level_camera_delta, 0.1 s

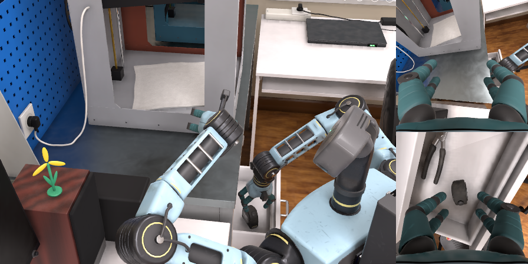R 190 1176 1189, -8 97 23, 97 2 25, 54, tips 19 -35 131, 19 35 131, -19 35 131, -19 -35 131. L 31 729 1031, -10 54 84, 96 28 -7, 87, tips 19 51 131, 19 -52 131, -19 -52 131, -19 52 131. Camera 1773, 0 59 81, 100 1 0

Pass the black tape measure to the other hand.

R501498499503489498499t500500500i500500500m500500500r500500500 L500500500500500500501t500500500i500500500m500500500r500500500
